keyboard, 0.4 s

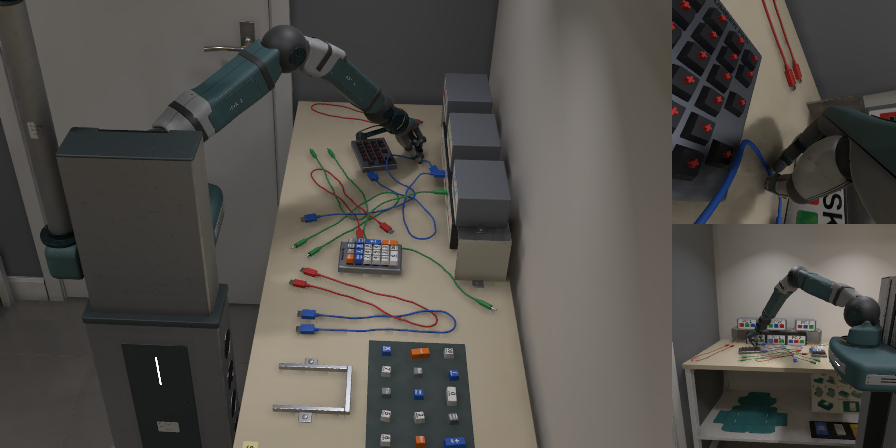R 221 1168 1851, 45 88 -15, 32 -1 95, 0, tips 15 37 125, 16 59 127, 6 44 74. Base. Camera 1184, 0 60 80, 100 0 0

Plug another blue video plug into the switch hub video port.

> a2 f1 w3 thumb 1 15 -5 index 2 -16 -6 middle 0 0 -2
